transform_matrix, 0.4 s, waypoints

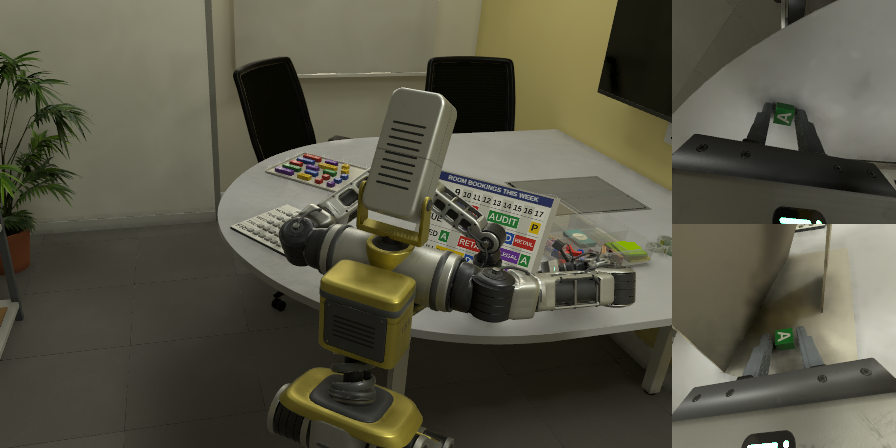R 473 -212 21, -23 88 -42, 97 26 0, 35. L 306 -155 16, 0 -1 -100, 24 97 -1, 33. Base. Camera -1056 -411 896, 81 40 -44, 46 -89 4
right matrix: -0.104 0.967 -0.234 0.473 0.404 0.256 0.878 -0.212 0.909 -0.003 -0.417 0.021; gripper: 0.035
left matrix: -0.971 0.239 0.001 0.306 0.239 0.971 -0.006 -0.155 -0.003 -0.006 -1.000 0.016; gripper: 0.033
base: 0.000 0.000 0.000

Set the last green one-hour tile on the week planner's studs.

right matrix: -0.107 0.967 -0.233 0.473 0.408 0.257 0.876 -0.212 0.907 -0.002 -0.422 0.021; gripper: 0.000
left matrix: -0.971 0.239 0.001 0.307 0.239 0.971 -0.006 -0.155 -0.003 -0.006 -1.000 0.017; gripper: 0.000
